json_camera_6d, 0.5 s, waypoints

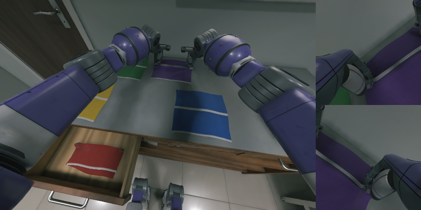R 188 -232 640, 0 55 83, 12 -83 55, 0, tips 16 48 121, 23 58 125, 4 56 124, -12 54 122. L 6 -260 658, 0 55 83, -23 81 -54, 0, tips 17 -46 120, 22 -60 125, 4 -57 123, -13 -55 121. Base. Head 8 56. Camera 1226, 0 -56 -83
{"right": {"position": [0.188, -0.232, 0.640], "rotation": [-0.993, -0.097, 0.066, 0.117, -0.827, 0.550], "gripper": 0.000, "thumb": [0.016, 0.048, 0.121], "index": [0.023, 0.058, 0.125], "middle": [0.004, 0.056, 0.124], "ring": [-0.012, 0.054, 0.122]}, "left": {"position": [0.006, -0.260, 0.658], "rotation": [0.972, 0.193, -0.133, -0.234, 0.811, -0.535], "gripper": 0.000, "thumb": [0.017, -0.046, 0.120], "index": [0.022, -0.060, 0.125], "middle": [0.004, -0.057, 0.123], "ring": [-0.013, -0.055, 0.121]}, "base": [0.000, 0.000, 0.000], "head": [0.140, 0.978]}

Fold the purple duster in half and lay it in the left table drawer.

{"right": {"position": [0.188, -0.258, 0.602], "rotation": [-0.993, -0.099, 0.065, 0.119, -0.829, 0.546], "gripper": 0.000, "thumb": [0.018, 0.068, 0.110], "index": [0.020, 0.040, 0.117], "middle": [0.004, 0.049, 0.121], "ring": [-0.012, 0.054, 0.122]}, "left": {"position": [0.006, -0.286, 0.619], "rotation": [0.971, 0.199, -0.134, -0.240, 0.813, -0.531], "gripper": 0.000, "thumb": [0.019, -0.066, 0.110], "index": [0.020, -0.042, 0.118], "middle": [0.005, -0.052, 0.121], "ring": [-0.013, -0.054, 0.121]}, "base": [0.000, 0.000, 0.000], "head": [0.139, 0.976]}
